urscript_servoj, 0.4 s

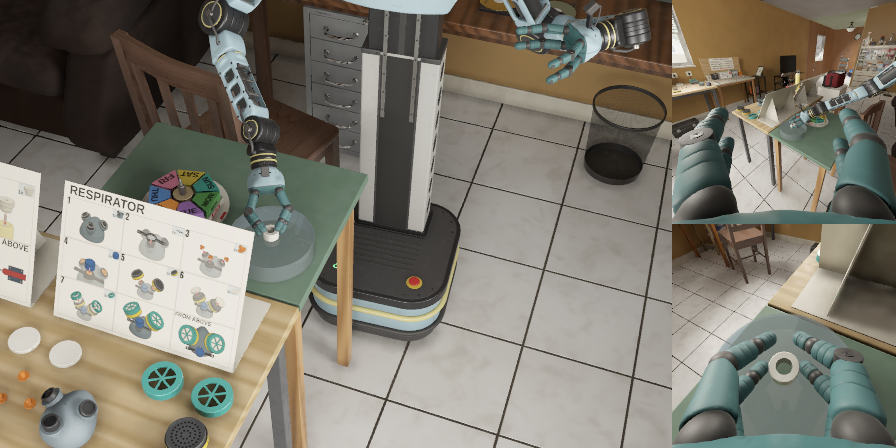R joints 26 37 -61 82 3 -20 139, 575 -144 80, 75 34 -57, 41 -91 0, 16, tips 19 -15 131, 19 17 131, -19 25 131, -19 -26 132. L joints -25 18 67 125 127 -97 33, 290 350 441, 58 -81 -7, -81 -58 -2, 112, tips 19 66 131, 19 -66 131, -19 -66 131, -19 66 131. Torso joints 809. Base. Camera 1819 370 1451, -67 -20 -71, -28 96 0
servoj([0.4583, 0.6483, -1.0599, 1.4270, 0.0511, -0.3467, 2.4200]) # right
rq_move(218) # right
set_thumb([0.019, -0.015, 0.131]) # right
set_index([0.019, 0.017, 0.131]) # right
set_middle([-0.019, 0.025, 0.131]) # right
set_ring([-0.019, -0.026, 0.132]) # right
servoj([-0.4379, 0.3062, 1.1626, 2.1893, 2.2142, -1.6858, 0.5783]) # left
rq_move(0) # left
set_thumb([0.019, 0.066, 0.131]) # left
set_index([0.019, -0.066, 0.131]) # left
set_middle([-0.019, -0.066, 0.131]) # left
set_ring([-0.019, 0.066, 0.131]) # left
set_torso([0.809])
set_base([0.000, 0.000, 0.0000])

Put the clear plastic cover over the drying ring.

servoj([0.5006, 0.7448, -1.0729, 1.5928, 0.1450, -0.4446, 2.3977]) # right
rq_move(254) # right
set_thumb([0.019, -0.003, 0.126]) # right
set_index([0.019, -0.001, 0.123]) # right
set_middle([-0.019, 0.001, 0.123]) # right
set_ring([-0.019, 0.000, 0.123]) # right
servoj([-0.4387, 0.3052, 1.1649, 2.1905, 2.2161, -1.6870, 0.5784]) # left
set_base([0.000, 0.000, 0.0003])
